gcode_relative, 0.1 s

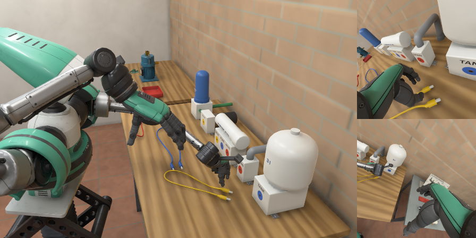R 386 -245 436, 0 0 -100, 100 0 0, 96, tips 15 -12 123, 21 106 124, 4 106 125, -13 107 122, -28 104 102. L 620 68 64, 15 -1 -99, -37 -93 -5, 29, tips 15 -25 124, 23 -69 125, 6 -69 125, -10 -40 66, -21 -39 59. Base. Camera 438 -841 793, 1 89 -45, 100 -1 -1

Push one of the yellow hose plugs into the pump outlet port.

T2 G91 G1 X0.1 Y0.4 Z-5.6 A0.2 B0.3 C0.3 S29.8
